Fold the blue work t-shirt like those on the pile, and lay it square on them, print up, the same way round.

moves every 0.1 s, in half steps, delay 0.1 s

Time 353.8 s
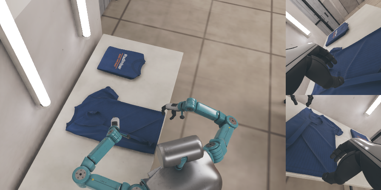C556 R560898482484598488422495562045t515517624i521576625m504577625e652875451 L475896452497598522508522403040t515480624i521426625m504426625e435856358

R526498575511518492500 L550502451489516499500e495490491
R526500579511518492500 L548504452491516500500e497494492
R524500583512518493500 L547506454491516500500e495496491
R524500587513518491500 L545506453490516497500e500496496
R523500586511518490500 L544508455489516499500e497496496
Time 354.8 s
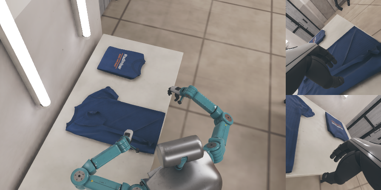C556 R570898517495600507439492579045t515517624i521576625m504577625e644874456 L495898432502600509485509402040t515480624i521426625m504426625e434854355

R500500500
hold
B500498502
B500494506
B500488512
B500482517
B500478522
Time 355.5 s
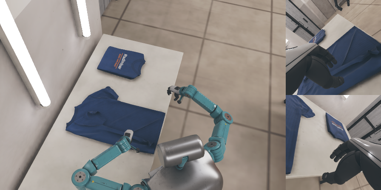C556 R568898519495600507437492577045t515517624i521576625m504577625e645874461 L495898431502600509488509401040t515480624i521426625m504426625e438854353

B500473526
B500468531
B501464535
B501459539
B502455544
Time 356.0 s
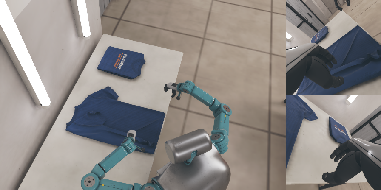C556 R563898527494600506429492569045t515517624i521576625m504577625e645874479 L501898431500600509499509400040t515480624i521426625m504426625e454854347

B502451548
B502448551
B502445554
B503441557
B503438560
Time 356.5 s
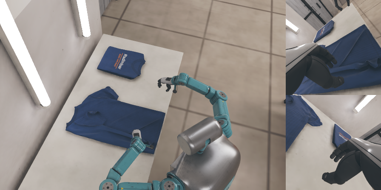C556 R551898538493600505416492554045t515517624i521576625m504577625e641874509 L509898433499600509519509402040t515480624i521426625m504426625e480854340

B503436563
B503433565
B504431567
B504430569
B504429570
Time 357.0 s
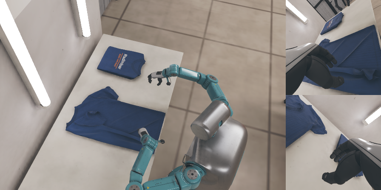C556 R534898550492600503405492532045t515517624i521576625m504577625e627874544 L519898437496600508542509410040t515480624i521426625m504426625e515854340

B504428570
B504427571
B504427571
B504428571
B504429570
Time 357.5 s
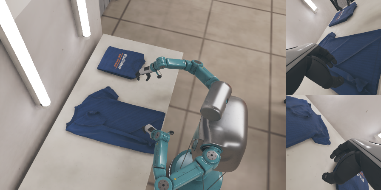C556 R512898556492600500400492505045t515517624i521576625m504577625e604874576 L528898444494600507565509425040t515480624i521426625m504426625e551854350

B504429569
B504430568
B504432567
B504434565
B503436562
